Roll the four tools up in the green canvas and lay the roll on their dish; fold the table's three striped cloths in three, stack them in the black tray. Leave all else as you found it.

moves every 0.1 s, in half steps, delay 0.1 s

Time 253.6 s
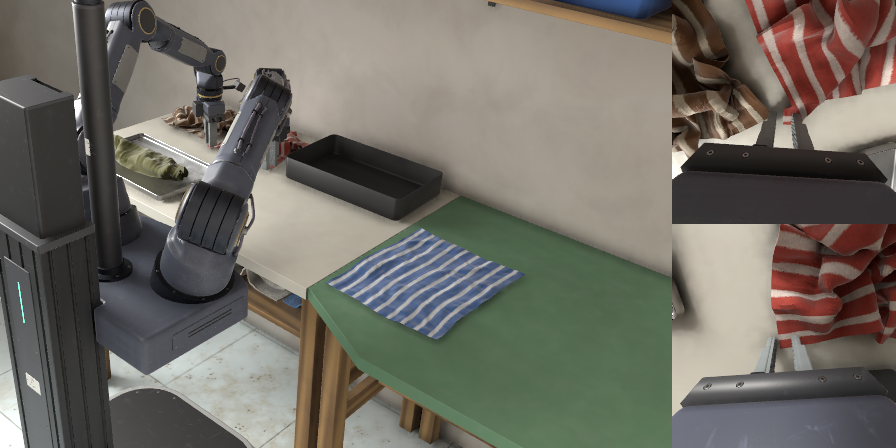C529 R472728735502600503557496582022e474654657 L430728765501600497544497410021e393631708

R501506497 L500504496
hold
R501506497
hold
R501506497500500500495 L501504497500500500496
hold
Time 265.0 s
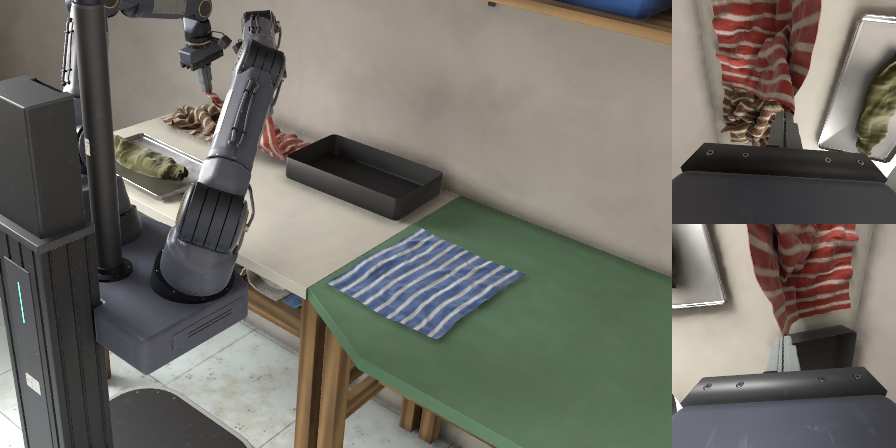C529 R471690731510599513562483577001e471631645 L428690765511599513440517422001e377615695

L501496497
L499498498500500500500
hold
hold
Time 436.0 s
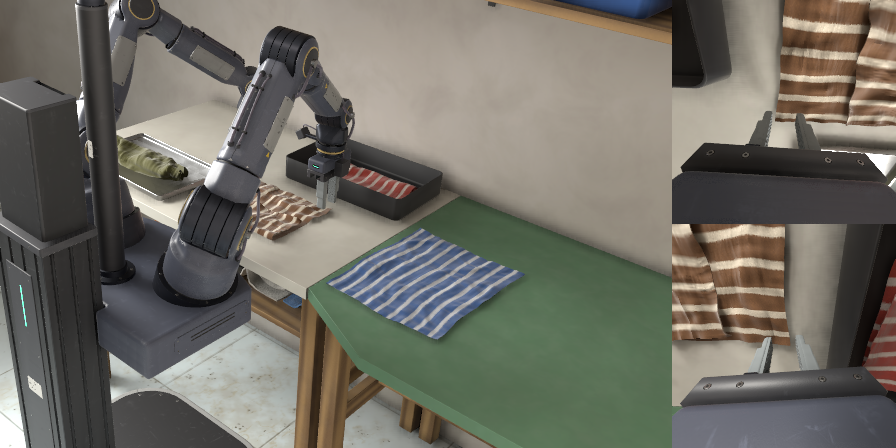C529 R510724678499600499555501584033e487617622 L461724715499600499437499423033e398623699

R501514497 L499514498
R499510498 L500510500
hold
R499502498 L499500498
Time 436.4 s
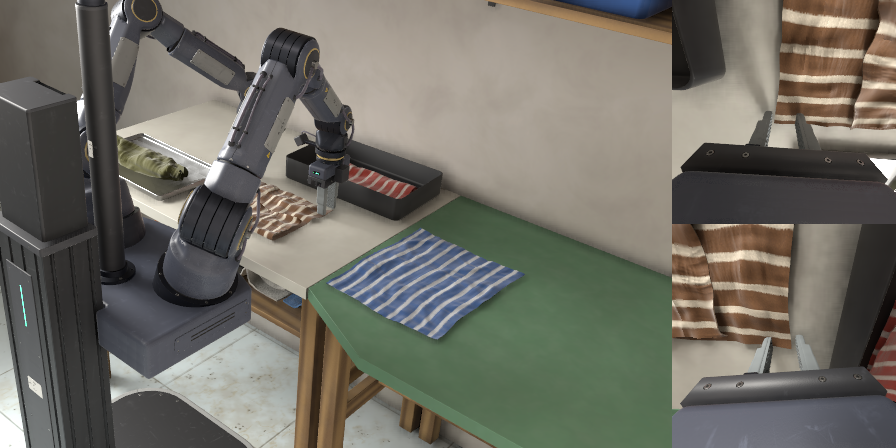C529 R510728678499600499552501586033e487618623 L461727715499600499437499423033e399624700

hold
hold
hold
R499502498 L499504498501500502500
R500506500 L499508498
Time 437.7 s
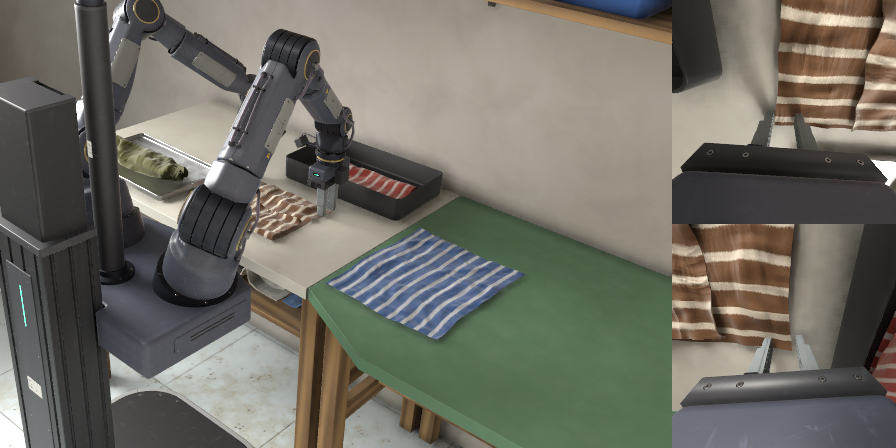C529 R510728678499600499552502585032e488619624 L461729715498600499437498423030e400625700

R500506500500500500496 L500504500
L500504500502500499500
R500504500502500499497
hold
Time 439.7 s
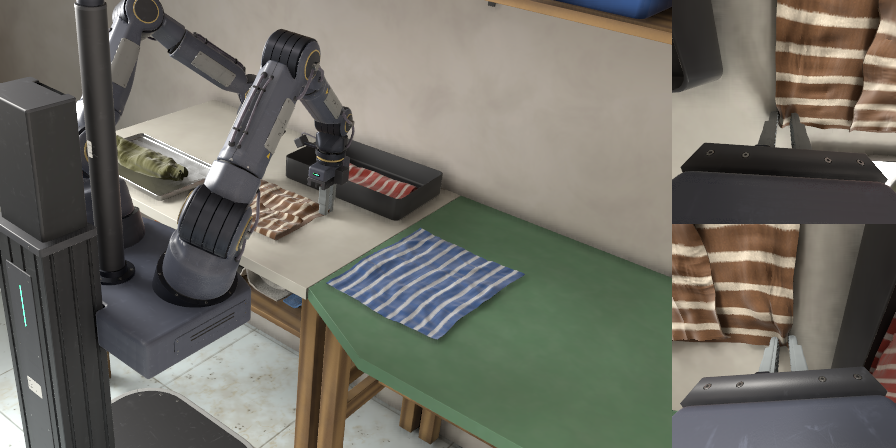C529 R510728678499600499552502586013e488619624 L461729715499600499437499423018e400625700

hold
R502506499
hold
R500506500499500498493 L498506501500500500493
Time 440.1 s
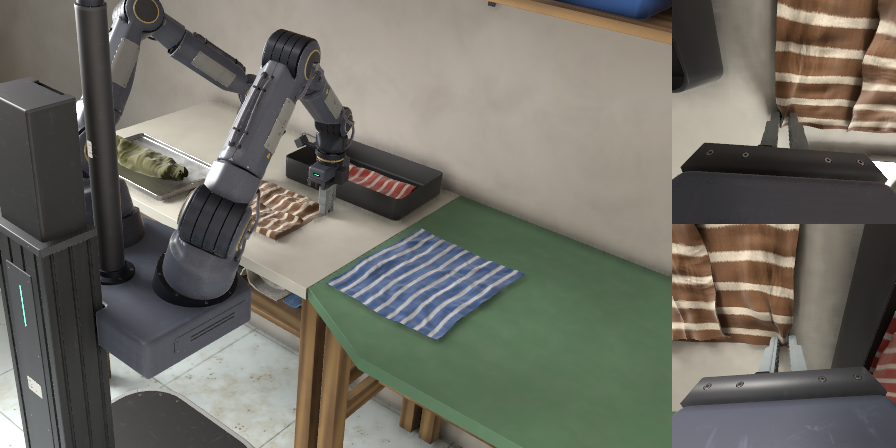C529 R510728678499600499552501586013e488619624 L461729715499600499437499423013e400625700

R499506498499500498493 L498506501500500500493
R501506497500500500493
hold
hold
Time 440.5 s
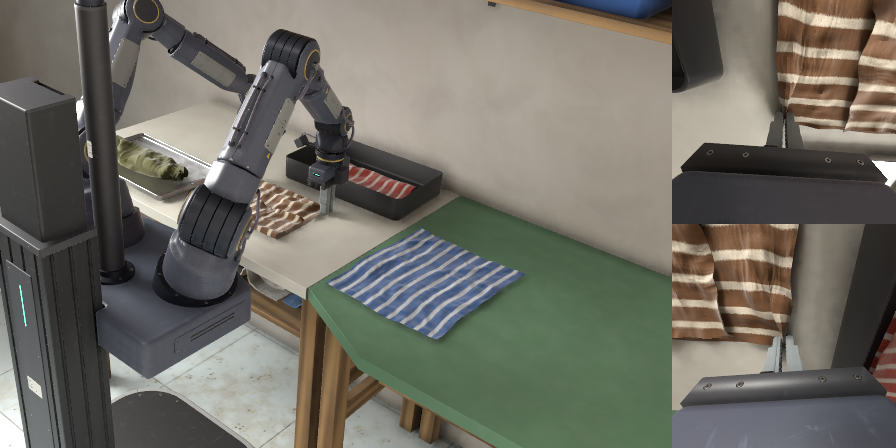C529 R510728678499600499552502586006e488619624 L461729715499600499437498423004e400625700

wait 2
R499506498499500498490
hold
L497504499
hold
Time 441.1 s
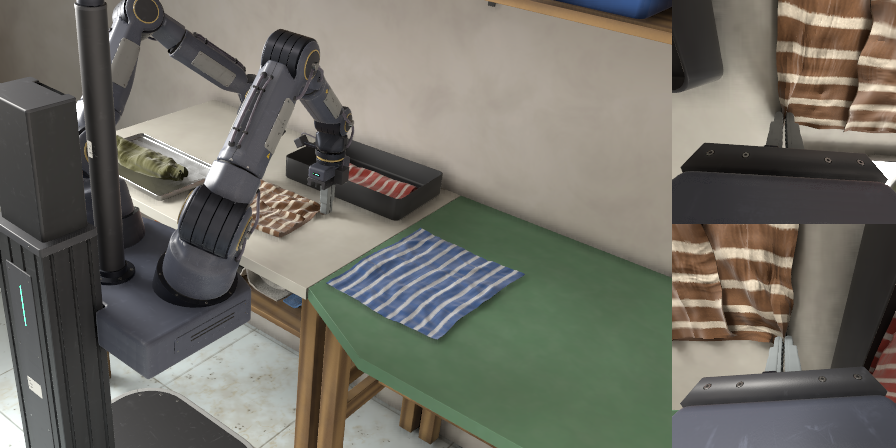C529 R510728678499600498552502586002e488619624 L461729715499600499437498423004e400625700

L499506498
hold
hold
hold
hold
hold
hold
hold
hold
hold
hold
hold
hold
hold
hold
hold
R499508498
hold
R499506498
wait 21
R499508498
hold
R499506498
hold
hold
L497504499
hold
R499504498
hold
L499502498
hold
hold
hold
R499502498
hold
hold
hold
L497500499
R499500498
R499498498 L499496498
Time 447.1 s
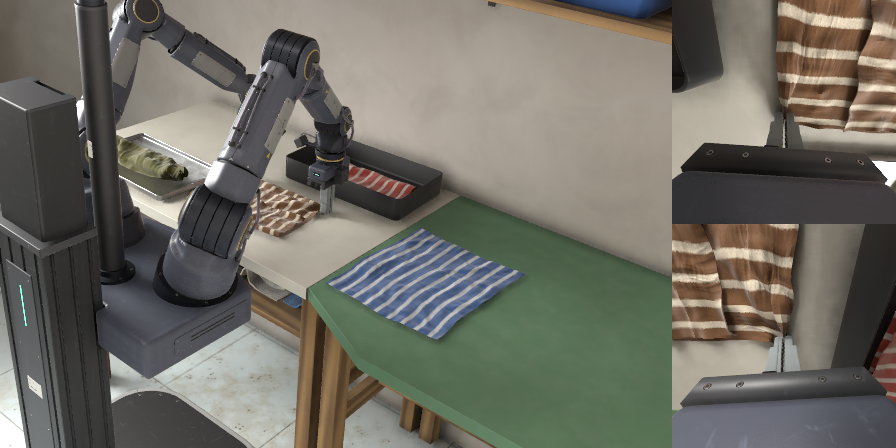C529 R510728678499600498552502586002e488618624 L461729715499600499437498423003e399624700

R499494498 L499494498
R499490498 L500490500500500500495
R499486498 L499486498
R500484500 L499482498
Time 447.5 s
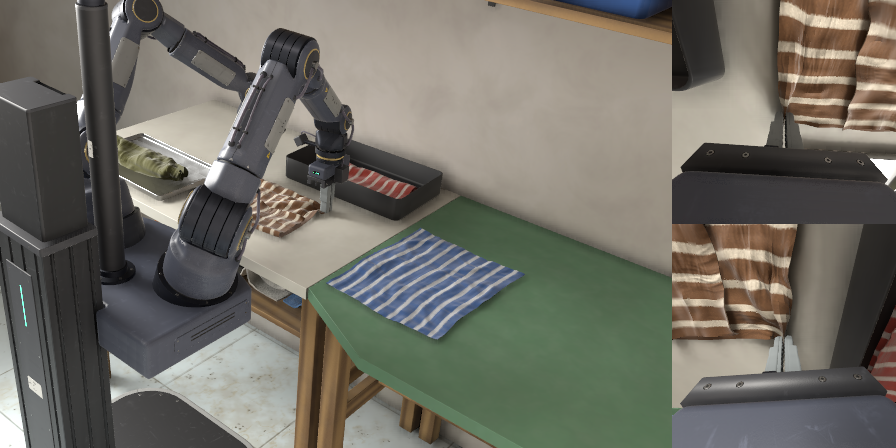C529 R510727678499600498552502586002e487618623 L461727715499600499437498423003e399624700

R500482500 L499482498
R499486498 L499486498
R499490498 L499490498
hold
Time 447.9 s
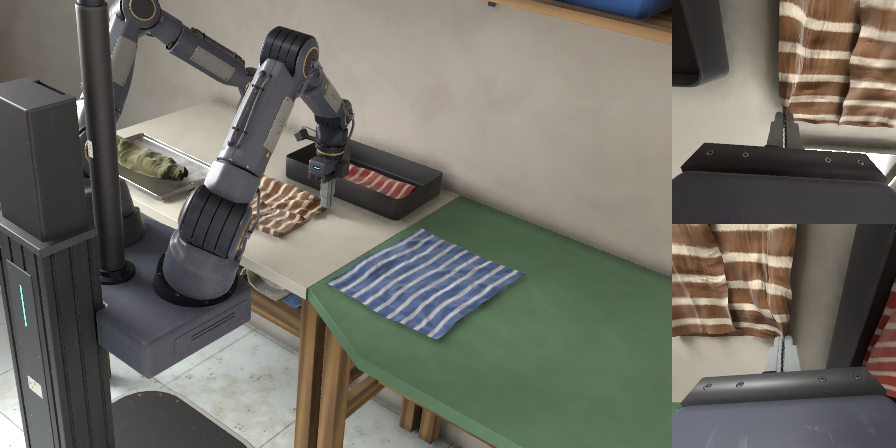C529 R510724678499600498552502586002e487617622 L461724715499600499437498423003e398623699

hold
hold
R499498498 L499498498
R499490498502500499500 L499490498502498499500
R499482496 L499480496
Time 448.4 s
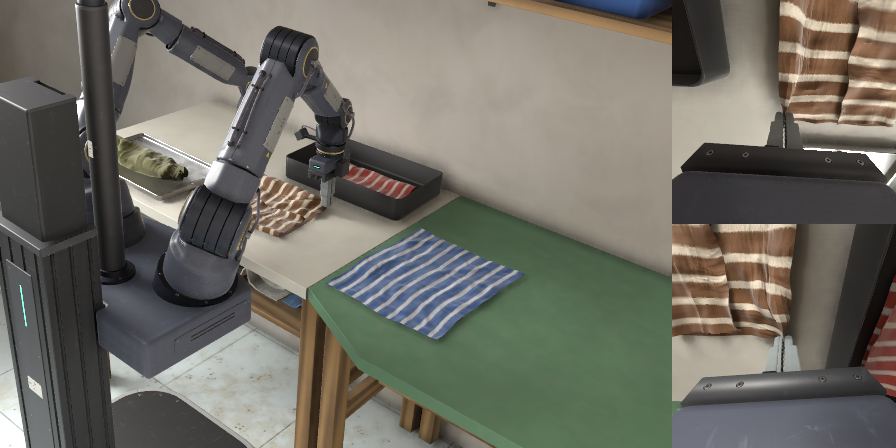C529 R510724678499600498552502586002e487617622 L461724715499600499437498423003e398623699

R494474491504502499500 L494472491503498497500
R491468488504502499500 L491466488
R487466484506502498500 L485462484503498497500
R484468481506502498500 L482464477505498496500
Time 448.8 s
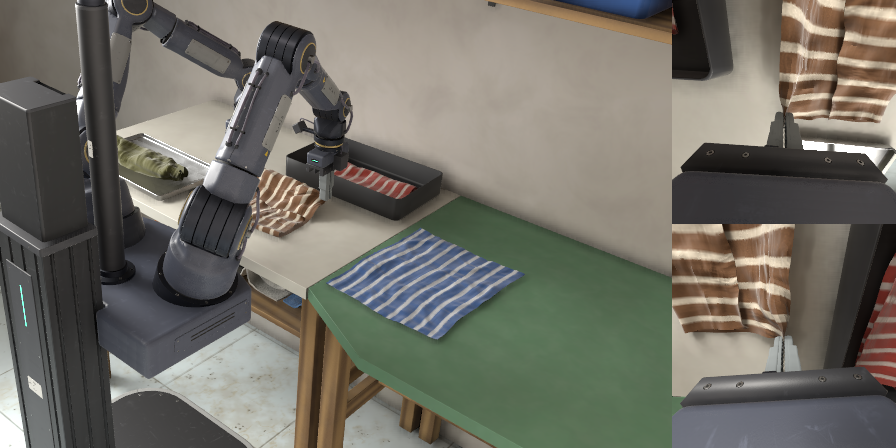C529 R509718676501600501552499585002e486613618 L460717714501600501438501422003e395619696

R480474476505502496500 L477468470505498496500
R477478470505502496500 L474474467505498496500
R475482469503502497500 L473480465
R474486467503502497500 L472482464504498499500
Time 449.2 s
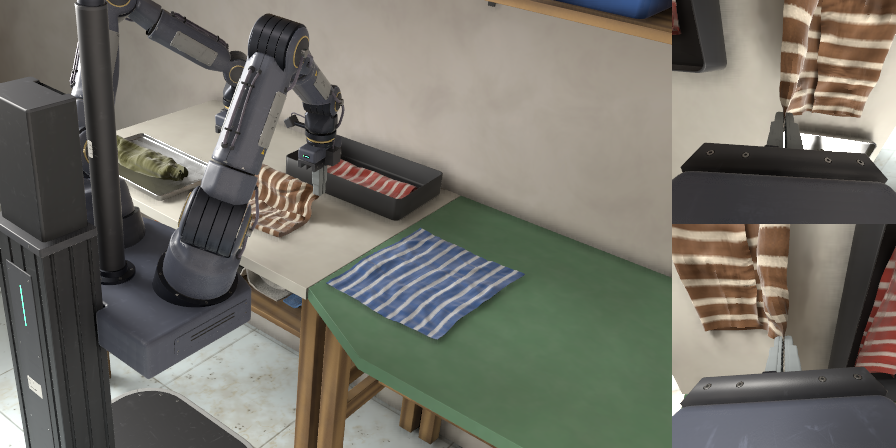C529 R505713671503600505554494584002e482608610 L455712708503600504439505421003e388613690

R474490467503502497500 L471486464506498498500
R473492465506502498500 L470490463505498496500
R473498465505502496500 L470498463505498496500
R473506465507500495500 L470506463505498496500
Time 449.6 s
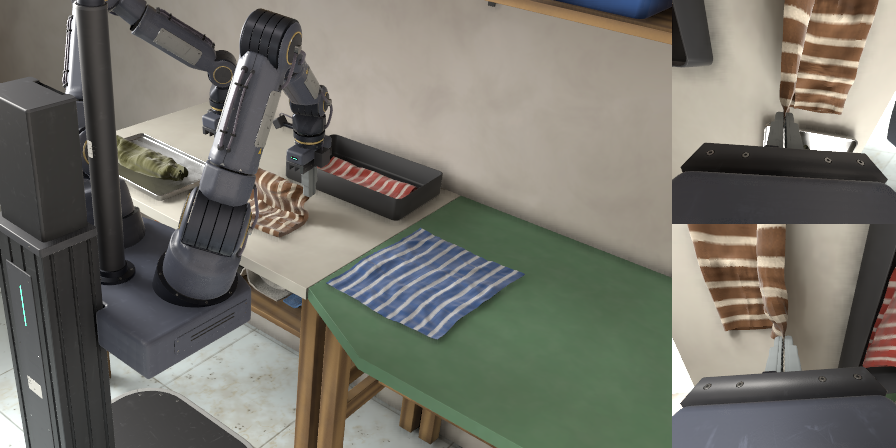C529 R499711665505600508555491583002e479604602 L449709700506600507440509420003e382609683

R473512465507500495500 L471514464505498496500
R474514467505502496500 L473518465506498493500
R475516469505502496500 L476522467506496493500
R475520469507502495500 L474524467507496495500
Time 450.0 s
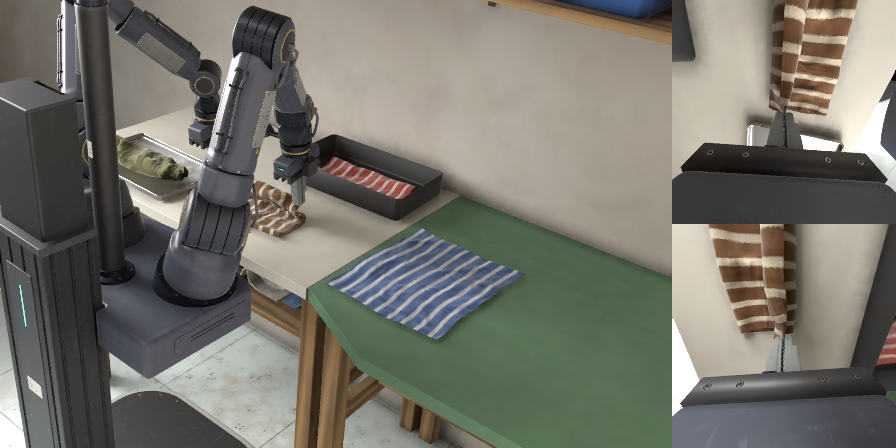C529 R494714658509599511555486582002e477602596 L443712693509599512442515420003e377606678

R477524470509502494500e477494492 L475528471507498495500
R481524473509500494500 L479530474506498493500
R483526479506500493500 L482530477506498493500
R486526482506500493500 L486530480509498494500
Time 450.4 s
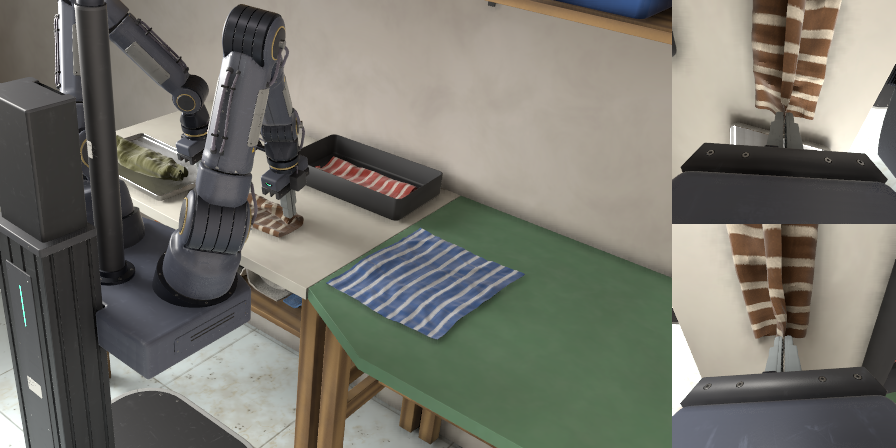C529 R489719652513598517555479581002e473600594 L438719687513598516445521419003e376605676

R488524486505500496500 L488526486507498495500
R490520487506500498500 L491520488
R492514490 L494514491501500497500
R495510493501500497500 L495510493
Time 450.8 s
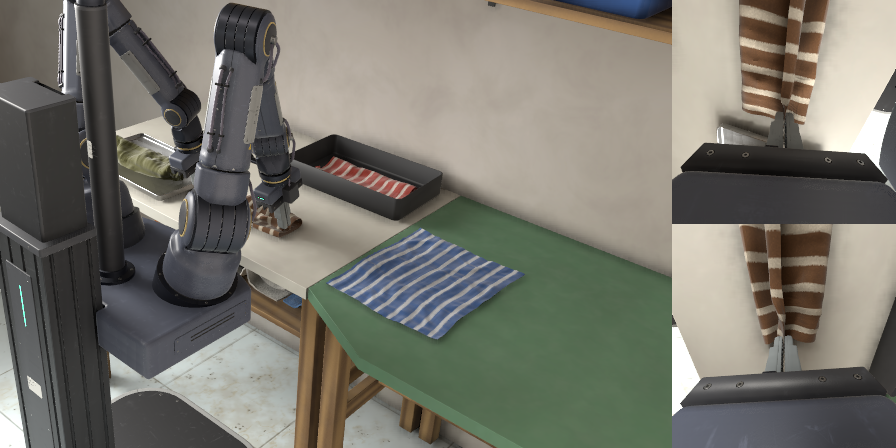C529 R487724650516597520554474580002e469601597 L436724684516597519446525420003e379605676

L497504497502500499500
R499502498 L499500498
hold
hold
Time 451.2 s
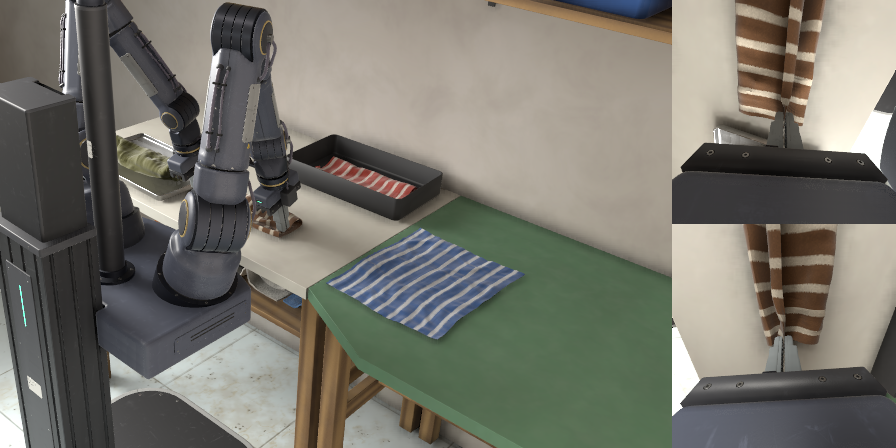C529 R487725649516597520554474580002e467601599 L436725684516597520446526420003e380605676

R503496503 L497500499
R505494507
R505498507
R504500505500500500514 L499498498500500500514
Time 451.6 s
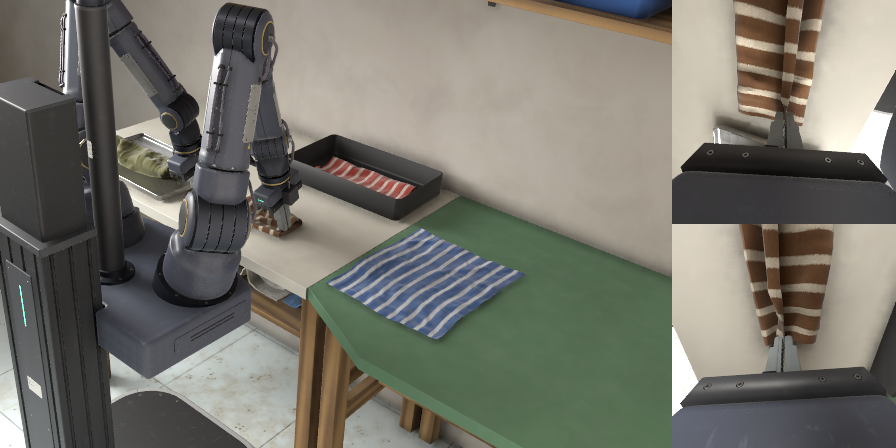C529 R487725650516597520554474580002e468601599 L436725684516597520446526420003e380605676

hold
hold
hold
hold
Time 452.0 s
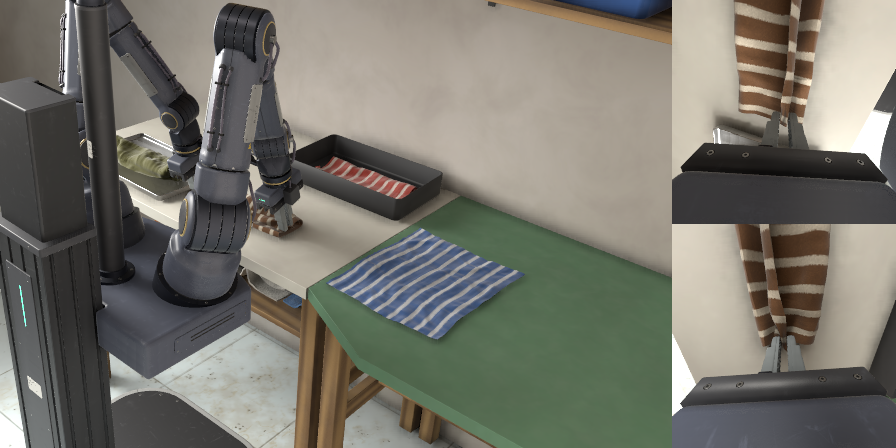C529 R488725651516597520554474580016e468601600 L436725684516597520446526420017e380605676

hold
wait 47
R499496498499500503500 L497496499498500501500
R499492498 L497492499497500503500
R497486497495500504500 L497486497495500504500
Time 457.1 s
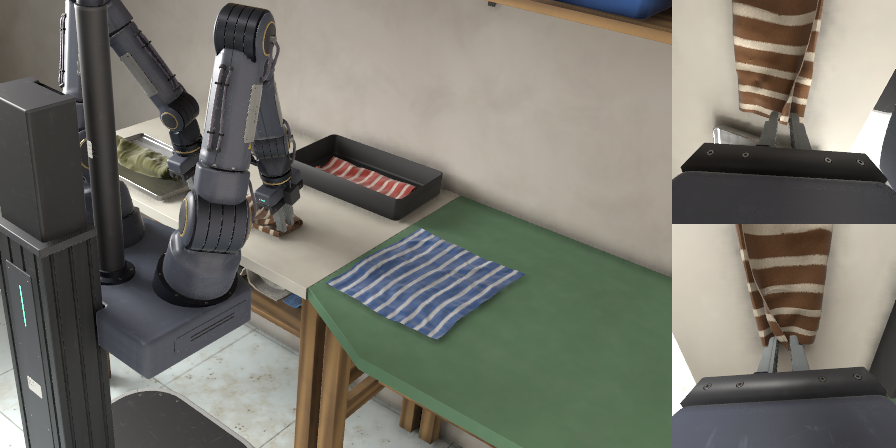C529 R488725651516597520554475580016e469601599 L435725684516597520446525420017e380605676

R496478495493500505500 L498480494493500505500
R499472498490500508500 L501474497490500508500
R501474504487500512497 L505472502487500512497
R508482514484500513500 L513480512484500513500
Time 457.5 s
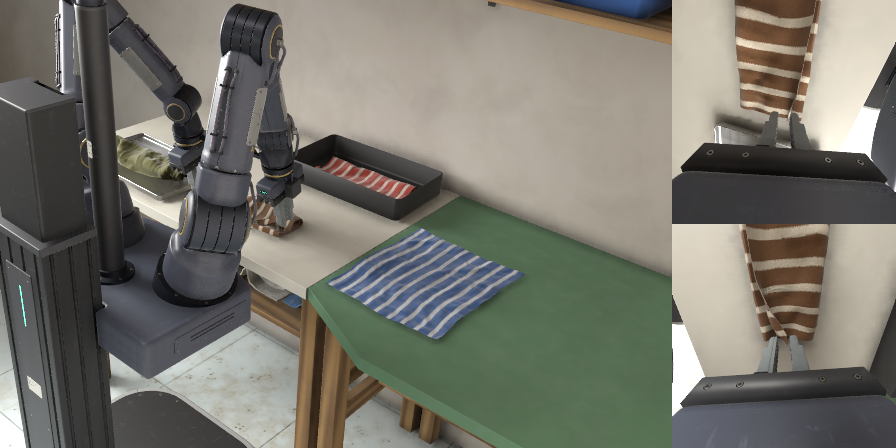C529 R487720650512598515555481581016e472601595 L435721684512598515445519419017e376605675

R510490520482500514500 L519492516482500514500
R513500523482500514500 L523502519484500513500
R513508521486500512500 L518506519486500512500
R510510513490500508500 L512508513490500508500
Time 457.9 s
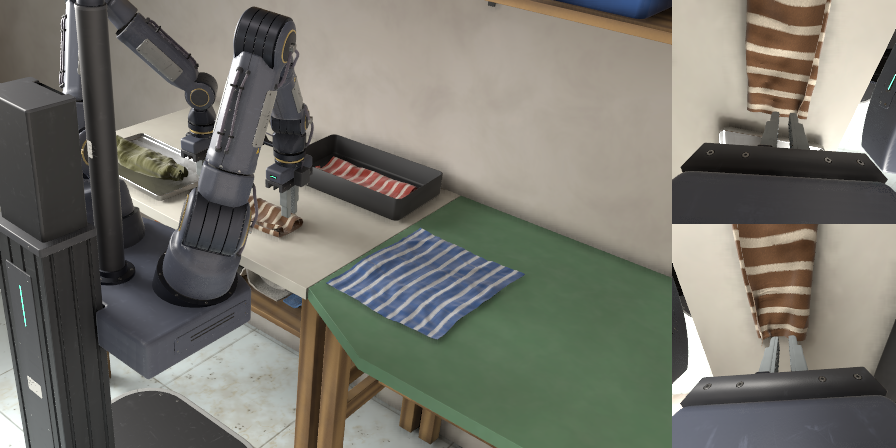C529 R490718654502600503556497583013e478603600 L439719687502600503444503417014e380607681

R505506507495500504500 L507506506495500504500
L501504502
R499500498
R499500498500500500500
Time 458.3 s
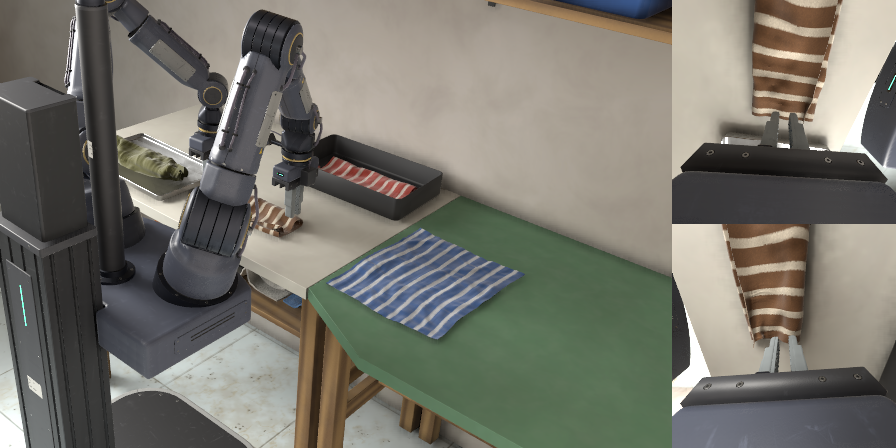C529 R491720656498600498556503583013e480605604 L441720689498600497444497417014e384610685

hold
R499498498502500499510 L499498496500500500510
R488494487505500496500 L490492487503500497500
R478492477509500494517 L480488476508500493517
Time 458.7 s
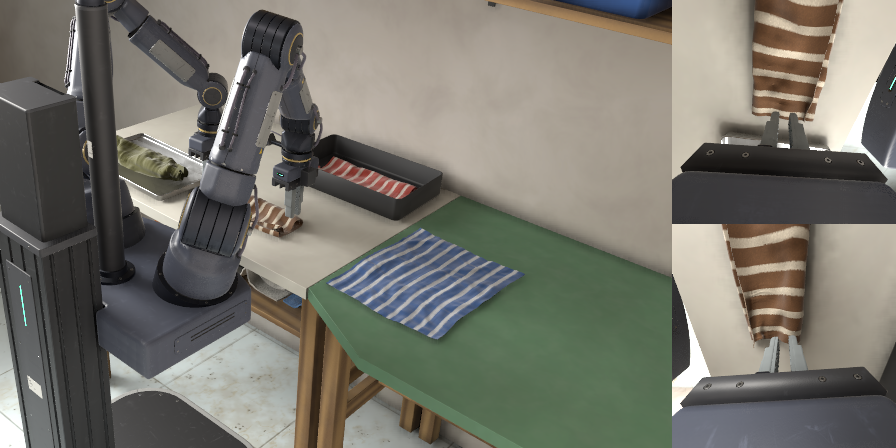C529 R491720656498600498556503583013e480605604 L441720689498600498444497417014e384610685

R470494467508500493500 L473492470510500492500
R471500466508500493500 L473500470509500494519
R476504473507500495500 L478506477507500495500
R483506479 L484508483
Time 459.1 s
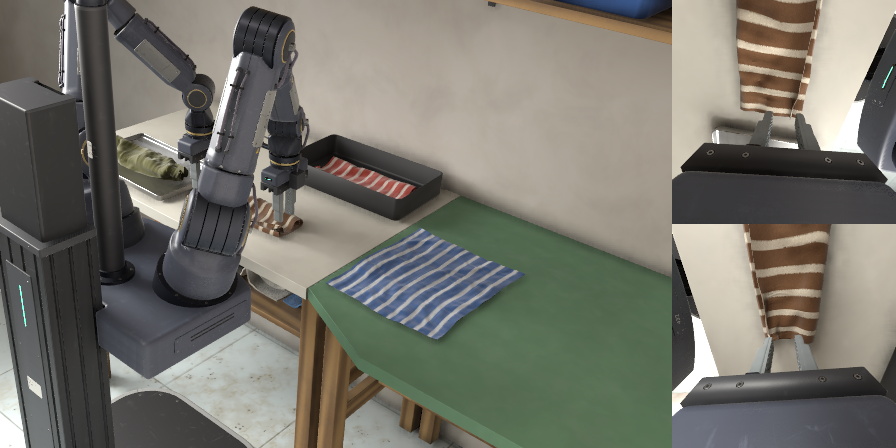C529 R486719651503600503556496583030e476602597 L436719684503600503444504417033e378606679

R491504488502500499500 L492506490502500499500
R496502495
hold
hold
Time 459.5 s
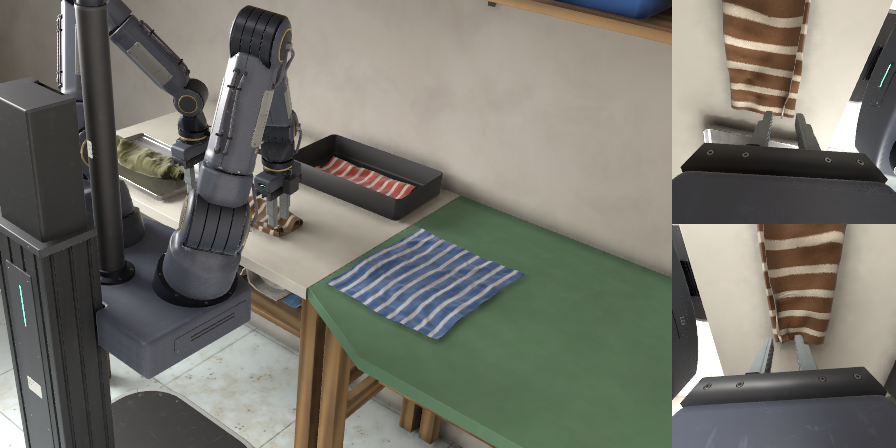C529 R484720648504600506556493583030e475601596 L434721682504600505444507417033e377606677

R499506498 L499506498
R499512498 L497512499
R499518498 L497516499
R499518498 L497518499
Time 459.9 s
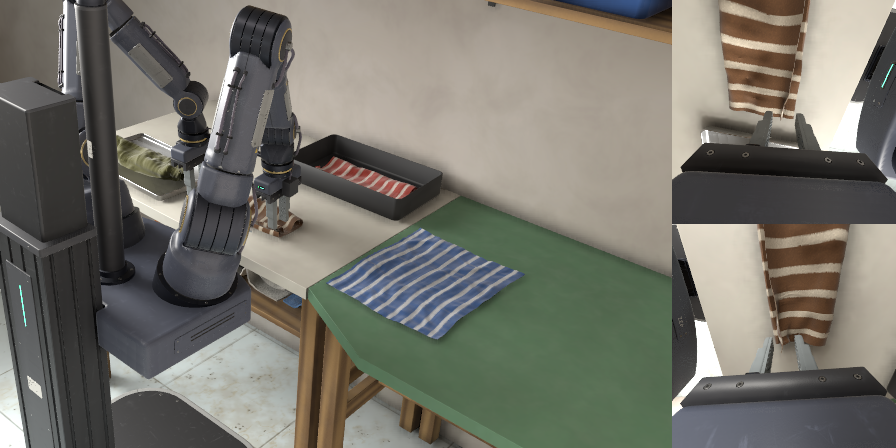C529 R484722648504600505556493583030e475602597 L434722682504600505444507417033e378606678

R499518498 L499518498502500499500
R499518498 L499516498
R499514498 L499512498
R499510498 L499510498
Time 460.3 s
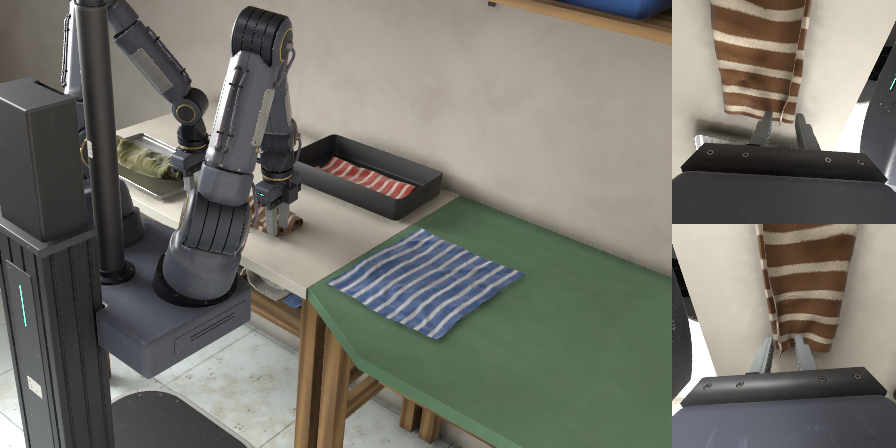C529 R484726648504600505556493583030e476603601 L434726682504600506444507417033e381607680

R499506498 L499506498
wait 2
L499498498
hold
R500500500501502497500 L499500498
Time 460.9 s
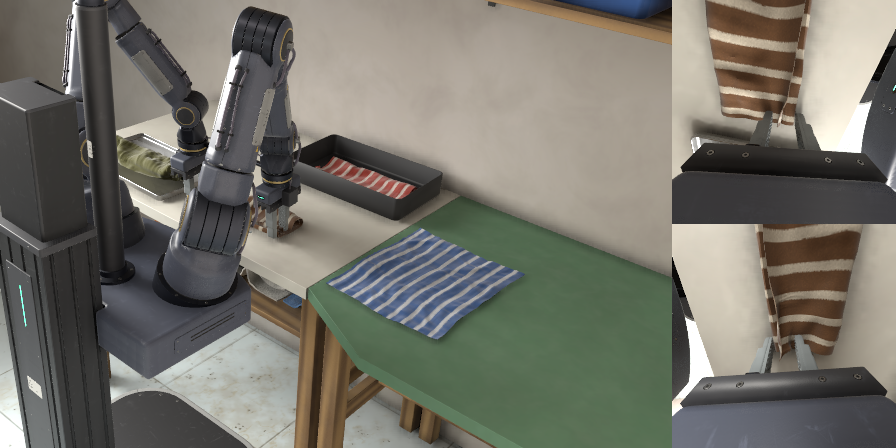C529 R484727648504600505556493583030e476603602 L434727682504600506444507417033e383607681

R500504500 L499504498
R499506498 L499506498
R499506498 L499506498
R499506498 L500504500
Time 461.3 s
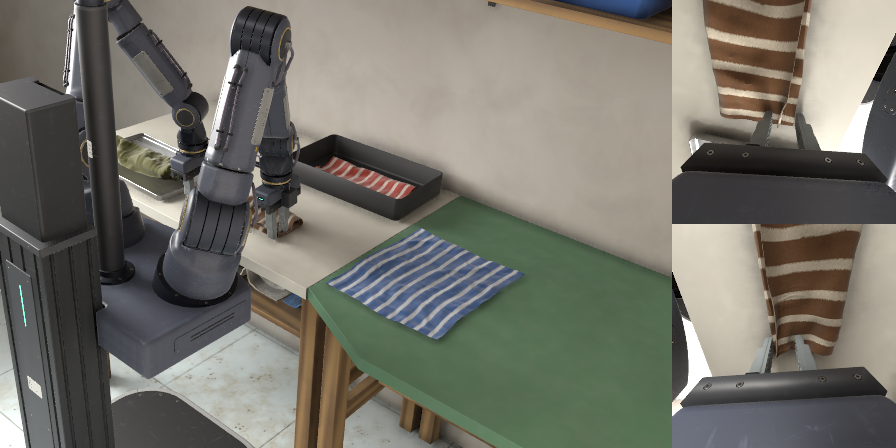C529 R484728648505600506557492582030e475603603 L434728682504600506444507417033e383608681

R499506498500500500497 L500504500500500500495
R499504498
hold
hold
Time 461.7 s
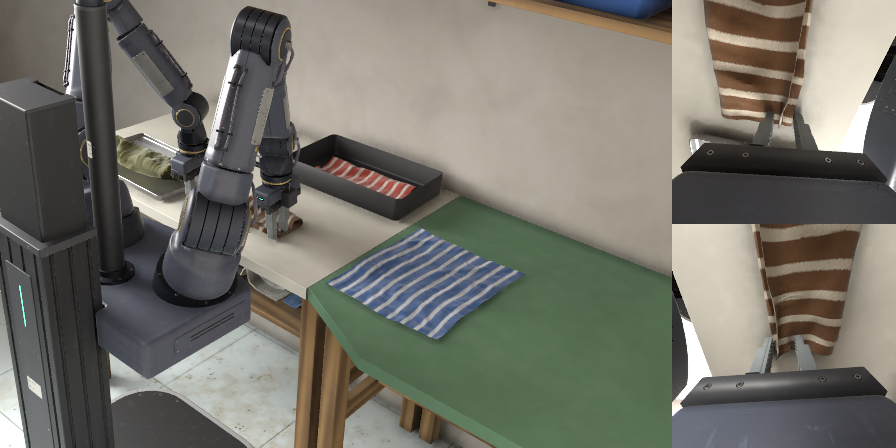C529 R484728648505600506557492582030e475603604 L434728682504600506444508417028e384608682

hold
hold
R499504498500500500496 L499504498498500501496
hold
R499504498500500500496 L497504497498500501495
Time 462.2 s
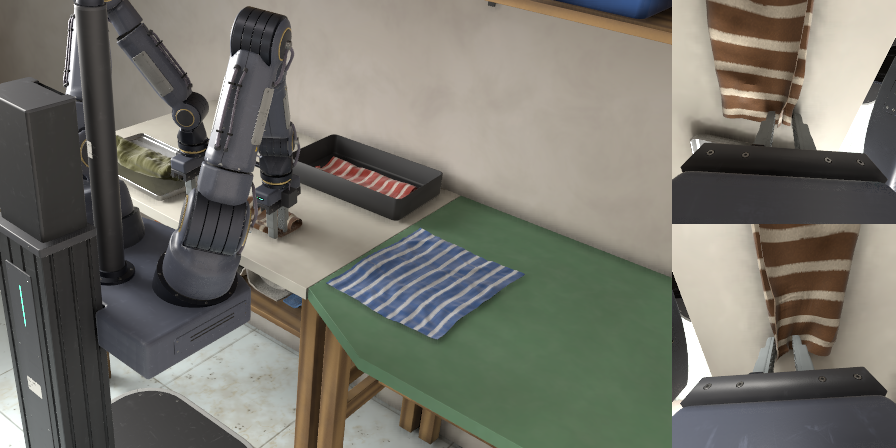C529 R484728648505600506557492582024e475604604 L434728682505600506444508417025e384608682

hold
R499504498500500500494 L497504497499500503495
hold
R499504498500500500496 L497504497500500500496
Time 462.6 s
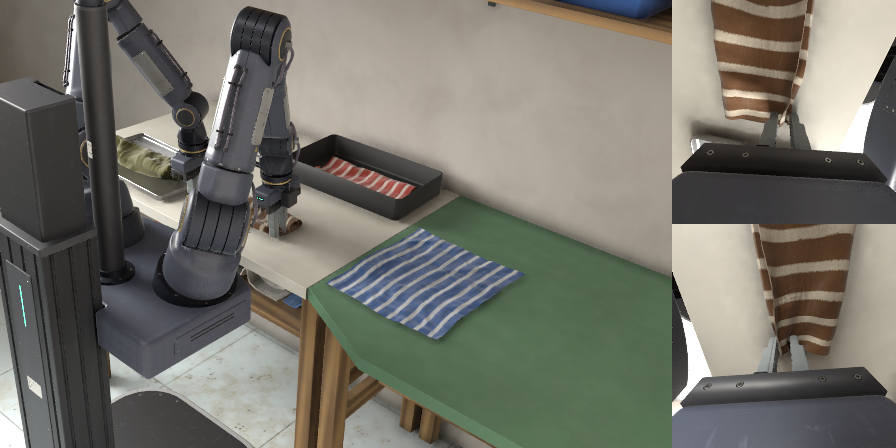C529 R484728648505600506557492582016e475604603 L434728682504600506444507417016e384608682

L497504497500500500500
R499506496498500501493 L497504497498500501494
R499504496498500501493 L497504497499500503494
hold
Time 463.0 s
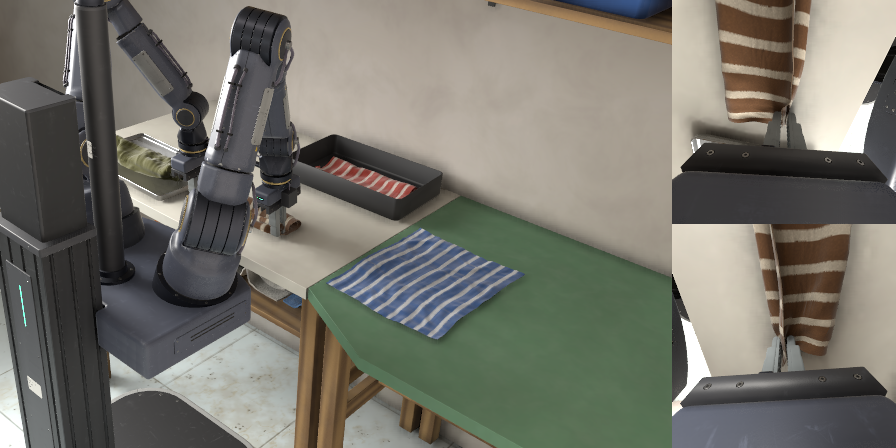C529 R484728649505600506557492582006e475604603 L434728682505600506444508418006e383608681

hold
hold
R499506498500498500490 L497504499
hold
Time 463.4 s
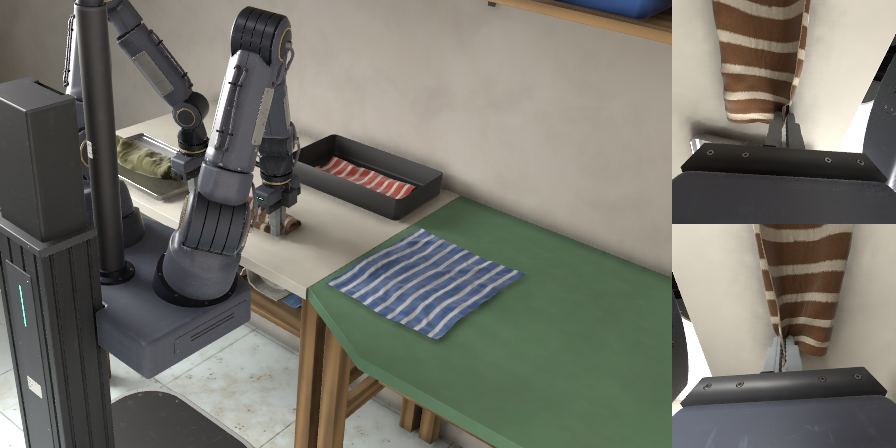C529 R484728649505600506557492582003e475604603 L434728682504600506444507418006e384608681

R499504496
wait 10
R499506498
hold
hold
R499504496
hold
hold
hold
hold
hold
R499506498 L497502499500500500500
L497504499
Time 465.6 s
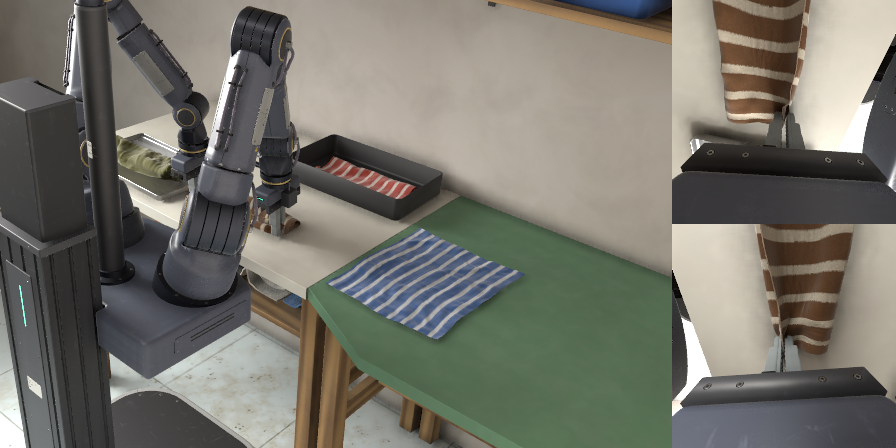C529 R483728649505600507556492582003e475603603 L434728682504600506444507418006e384608682

hold
R501504497
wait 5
R499506496
hold
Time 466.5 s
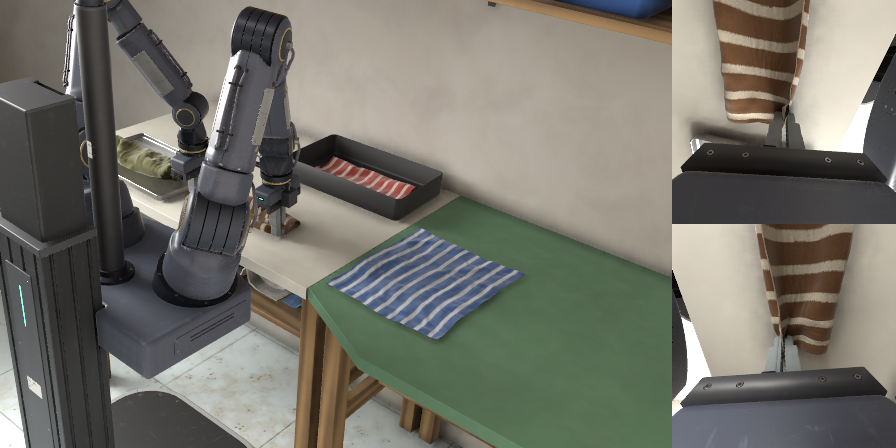C529 R484728649505600506556492582003e475604603 L434728682504600506444507418006e383608681

hold
R499504498
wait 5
R501506497
hold
hold
R499504496
hold
hold
hold
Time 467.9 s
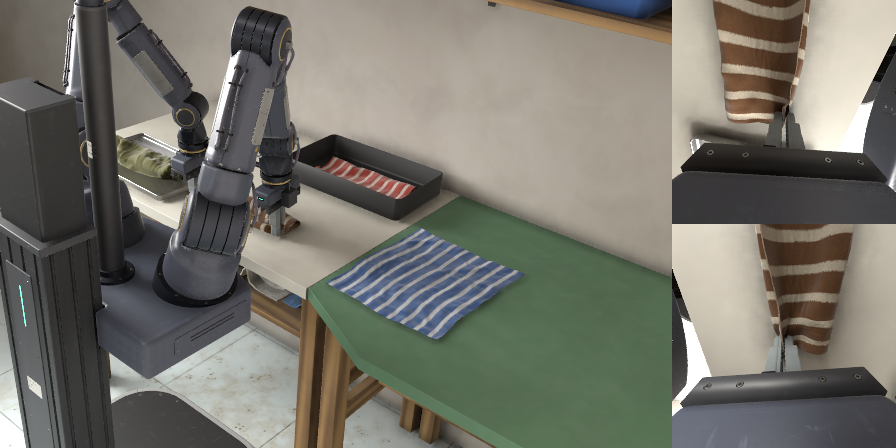C529 R483728649505600507556492582003e475603603 L434728682504600506444507418006e383608681

R499506498
hold
hold
hold
R500504496
hold
R499504498
L497502499
hold
R499502496
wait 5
R501502497 L497500499
R501500497
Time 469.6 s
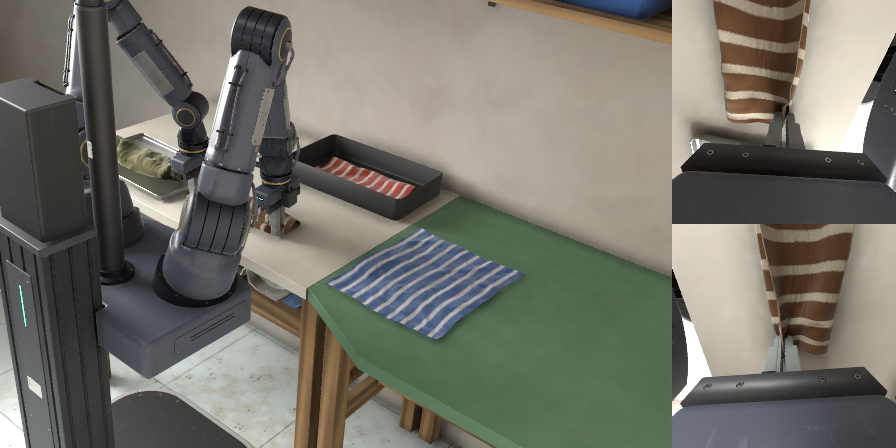C529 R483728648505600506556492582003e475603603 L434728682504600506444507418006e383608681

L497500499
R499498498 L497496499
R499494498 L497494499
R499490498 L499490498500500500495
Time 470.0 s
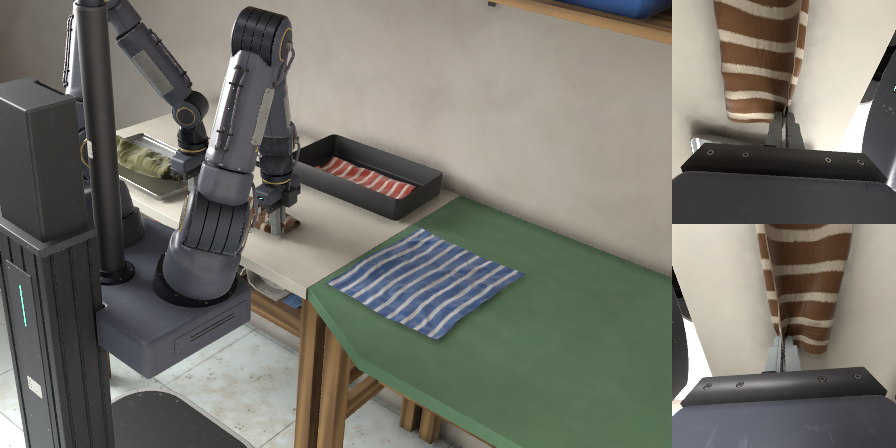C529 R483728648505600506556492582003e475603603 L434728682504600506444507418005e383608681

R499486498 L499486498
R499482498 L499482498
R499480498 L499480498
R499480498 L499480498
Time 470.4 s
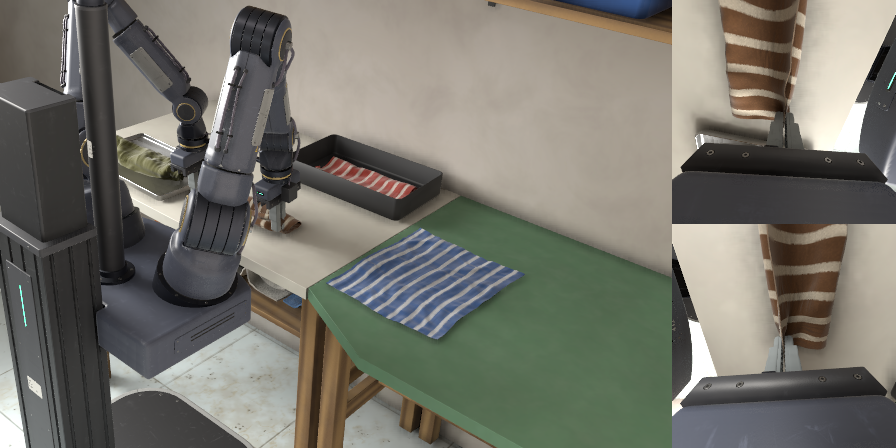C529 R483725648505600506556492582003e475602600 L434725682504600506444507418003e381607680

R499484498 L500482500
R499490498
hold
hold
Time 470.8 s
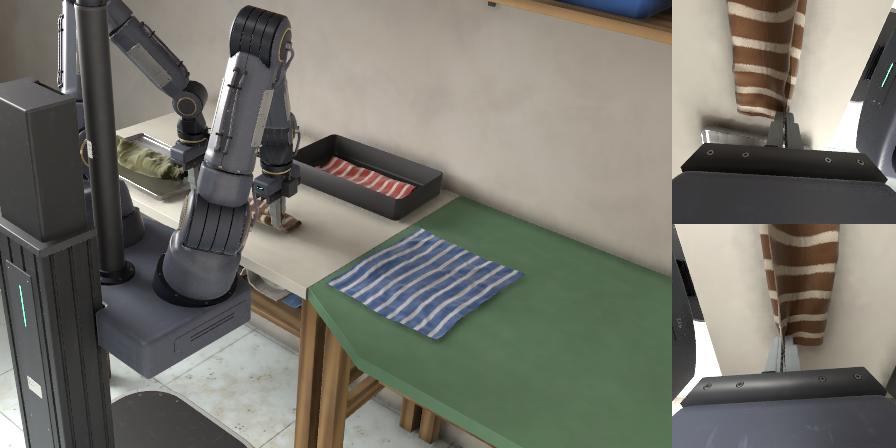C529 R483722648505600506556492582003e475602597 L434722682504600505444507418003e378606678

L499498498
R502498499 L499496498
R503486501 L501484502
R504470505500502500500 L505470507
R510454509 L510454509502502499500
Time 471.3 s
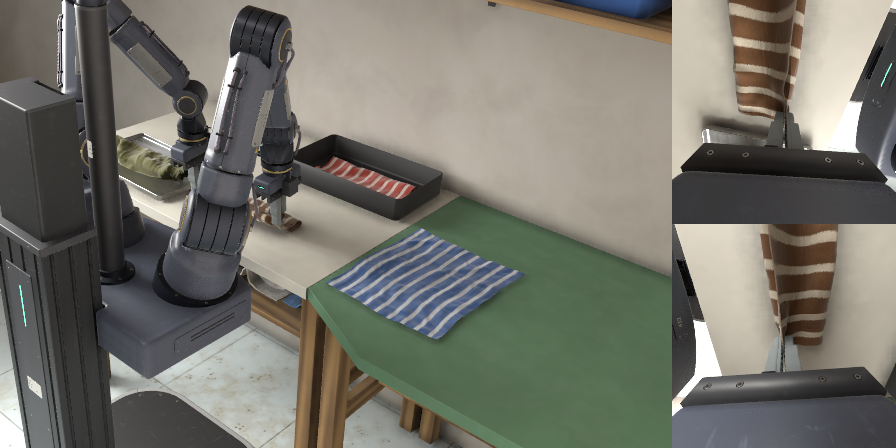C529 R484721649504600506556493582003e476601596 L434721682504600505444507417003e377606677

R516446513 L516446513
R523438521501502497500 L523436521502502499500
R529434525 L529434525502502499500
R537436528501502497500 L537436528504500499500
